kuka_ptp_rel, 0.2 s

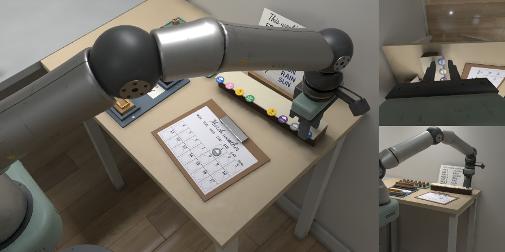R joints 33 59 15 57 -14 66 -112, 653 -305 851, 0 0 -100, -100 -4 0, 31. Torso joints 470. Camera 152 -555 1548, 36 50 -79, 74 -67 -9

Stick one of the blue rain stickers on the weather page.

PTP_REL {A1 -0.01, A2 0.06, A3 0.00, A4 -0.11, A5 -0.01, A6 0.05, A7 -0.01}
